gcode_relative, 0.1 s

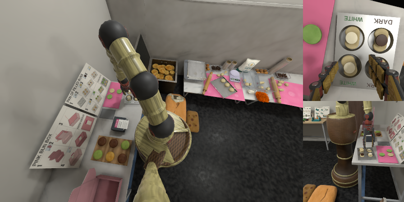R 487 -212 81, 8 -8 -99, -77 -64 -1, 68. Base. Camera 11 135 1032, 23 -37 -90, -85 -53 0

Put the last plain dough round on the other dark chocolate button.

G91 G1 X21.9 Y7.1 Z0.1 A-1.4 B-1.8 C-0.9 S68.3
